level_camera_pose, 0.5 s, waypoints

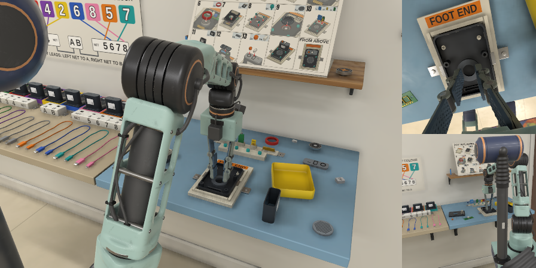R 48 527 749, -1 100 0, 90 1 -43, 25. Base. Camera 578, 0 48 88, 100 1 0
R512632437499600500590501457025 B500500500

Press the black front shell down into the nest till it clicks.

R512634437499600500591501458025 B500501500
